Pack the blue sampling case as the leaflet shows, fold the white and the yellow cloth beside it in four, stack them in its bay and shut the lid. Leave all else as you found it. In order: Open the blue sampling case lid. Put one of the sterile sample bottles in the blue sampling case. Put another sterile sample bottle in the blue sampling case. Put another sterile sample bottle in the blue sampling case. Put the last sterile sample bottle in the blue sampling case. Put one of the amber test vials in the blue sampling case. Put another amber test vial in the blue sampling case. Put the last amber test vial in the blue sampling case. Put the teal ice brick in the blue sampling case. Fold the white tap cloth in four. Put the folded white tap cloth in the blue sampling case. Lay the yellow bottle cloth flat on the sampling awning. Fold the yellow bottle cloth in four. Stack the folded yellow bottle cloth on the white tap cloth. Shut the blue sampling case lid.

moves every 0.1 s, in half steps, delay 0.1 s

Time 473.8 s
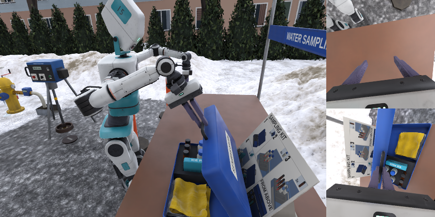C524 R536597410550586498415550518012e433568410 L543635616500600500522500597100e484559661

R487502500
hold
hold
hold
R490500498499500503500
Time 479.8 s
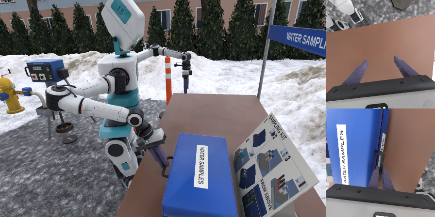C524 R498651417539592500410539519012e399567421 L543635616500600500522500597100e484558661

R495494498502500504500
hold
R495502498
hold
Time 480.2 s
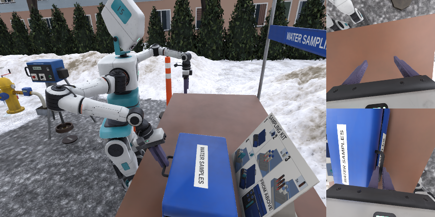C524 R498650417539592501410538519012e399566421 L543635616500600500522500597100e484559661

hold
hold
R498496501500500500500
hold
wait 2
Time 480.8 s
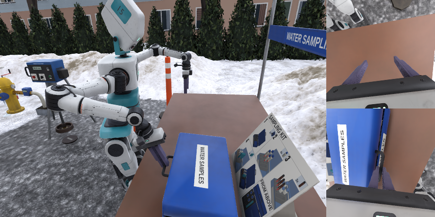C524 R498650417539592501410539518012e399566421 L543635616500600500523499597100e484558661

R500504500500500500514
hold
hold
hold
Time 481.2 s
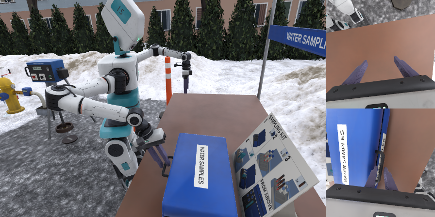C524 R498650417540592501410539518026e399566421 L543635616500600500522499597100e484558661

hold
hold
R490494498501502502500
R481484498500502504500
R481470498500502504500
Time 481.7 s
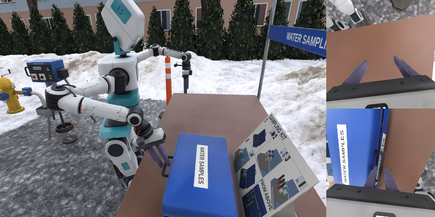C524 R497650417539592501410538519026e399566422 L543635616500600500522499597100e484558661

R488458499501502506500
R499452498499502512500
R510454497499502516500e537492479
R521464496501502520500e554500469
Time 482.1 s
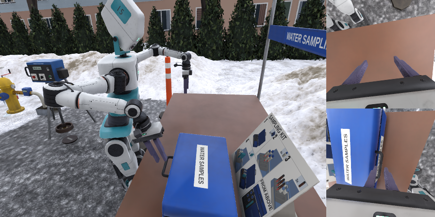C524 R494641417533594500408533520026e398563422 L543635616500600500522499597100e484558661

R525476496501500520500
R529488495500500518500
R533496495498502519500
R537500493498502519500
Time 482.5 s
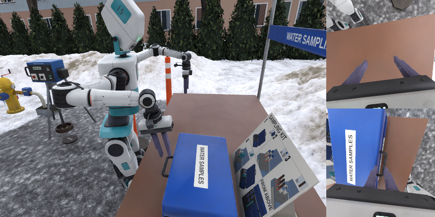C524 R499635416519598500404519521026e411563415 L543635616500600501522499597100e484558661

R539502494498500519500
R537508493500500518500
R535512494501500515500
R524516495500500513500
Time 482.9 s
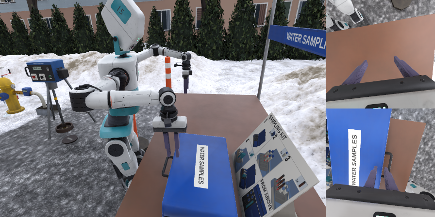C524 R508636415505600500402505522026e429566410 L543635616500600501523499597100e484558661

R514518497500500509500
R506514499
hold
hold
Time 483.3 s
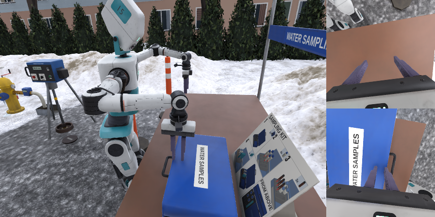C524 R511639414497600500402497522026e438568410 L543635616500600500523499597100e484558661

hold
R502498499499500498500
R508498498
R513498498500498496500
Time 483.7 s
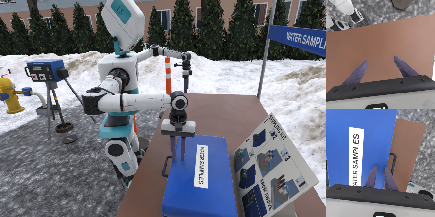C524 R512639414498600500402498522026e438568410 L543635616500600500522500597100e484558661

R513500498
R511502499
R509504500
R504506500
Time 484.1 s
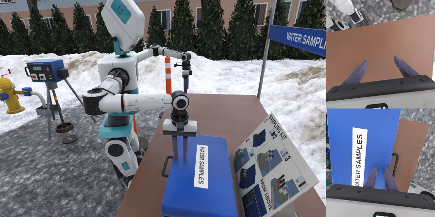C524 R514639414500600500402500521026e439568410 L543635616500600500522499597100e484558661

R502506499
R500506500
R501506502
R500506500
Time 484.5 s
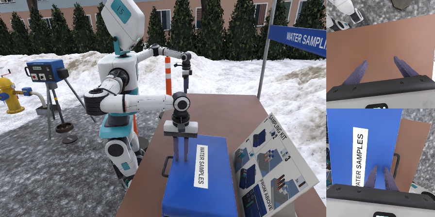C524 R515640413500600500402500521026e440569410 L543635616500600500522499597100e484558661

R500508500
R500508500
R500510500
R500512500
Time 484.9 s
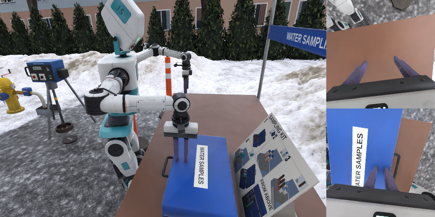C524 R515641414500600500402500521026e440569410 L543635616500600500522500597100e484558661

R502514499
R502516499
R502518499
R502520499
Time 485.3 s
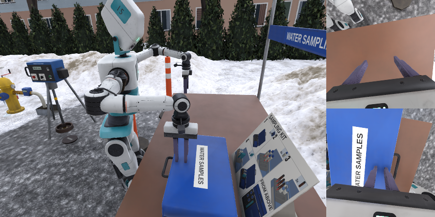C524 R515642414500600500402500521026e440569410 L543635616500600500522500597100e484558661

R502522499499500498500
R502524499
R502522499
R504522498
